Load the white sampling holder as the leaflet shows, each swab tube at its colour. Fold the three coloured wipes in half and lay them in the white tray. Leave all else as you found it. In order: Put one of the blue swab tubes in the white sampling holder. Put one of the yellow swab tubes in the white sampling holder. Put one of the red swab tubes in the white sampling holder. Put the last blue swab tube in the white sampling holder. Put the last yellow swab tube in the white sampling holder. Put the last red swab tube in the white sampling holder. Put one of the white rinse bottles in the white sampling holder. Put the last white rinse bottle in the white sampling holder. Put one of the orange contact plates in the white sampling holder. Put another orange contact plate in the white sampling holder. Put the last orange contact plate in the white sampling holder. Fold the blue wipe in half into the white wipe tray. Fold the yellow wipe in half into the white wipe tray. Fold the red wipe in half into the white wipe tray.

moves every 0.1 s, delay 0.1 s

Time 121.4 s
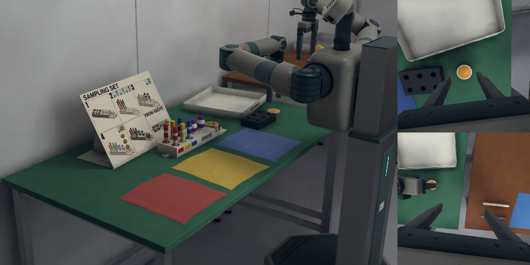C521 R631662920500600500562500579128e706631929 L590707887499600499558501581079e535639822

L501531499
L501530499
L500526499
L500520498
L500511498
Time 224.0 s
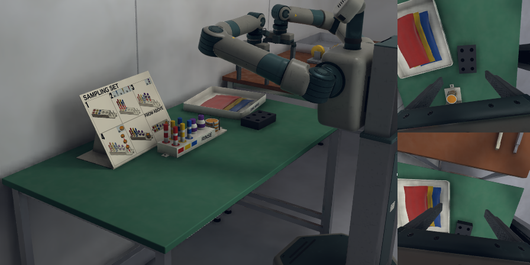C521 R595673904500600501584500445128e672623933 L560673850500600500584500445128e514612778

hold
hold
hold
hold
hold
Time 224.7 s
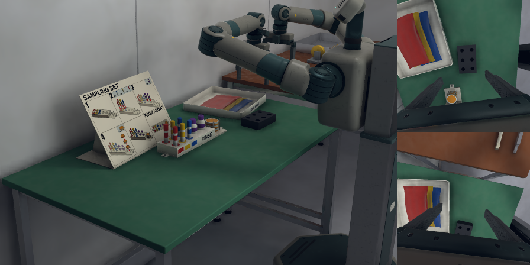C521 R595673904500600500584500445128e672623933 L560673850500600500584500445128e514612778

done
